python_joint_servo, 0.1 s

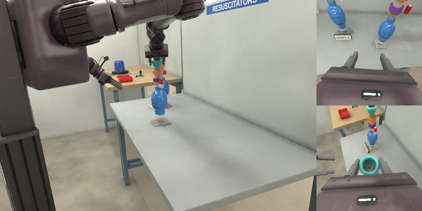R joints 102 32 -101 102 -36 -10 -69, 586 58 1053, 51 57 -64, 75 -66 0, 56. L joints -28 60 15 131 -42 -19 -114, 457 233 928, 66 -40 -64, -52 -86 1, 67. Torso joints 722. Base. Camera -222 -836 1172, 64 72 -28, 73 -68 -6
right.servo_j([1.774, 0.563, -1.771, 1.788, -0.629, -0.182, -1.213])
right.gripper.move(0.056)
left.servo_j([-0.490, 1.041, 0.254, 2.291, -0.727, -0.337, -1.990])
left.gripper.move(0.067)
torso.move(0.722)
base.move(0.000, 0.000, 0.000)

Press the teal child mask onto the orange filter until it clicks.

right.servo_j([1.769, 0.557, -1.788, 1.788, -0.623, -0.191, -1.218])
right.gripper.move(0.047)
left.servo_j([-0.486, 1.041, 0.249, 2.287, -0.726, -0.336, -1.992])
